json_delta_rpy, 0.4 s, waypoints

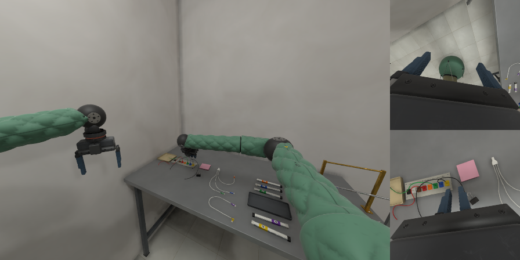R 950 -409 136, 38 -49 -78, -79 -61 0, 17. L 733 99 294, 0 0 -100, 0 -100 0, 110. Camera 149 -41 584, 87 -41 -27, -43 -90 0

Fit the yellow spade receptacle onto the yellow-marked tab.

{"done": true}
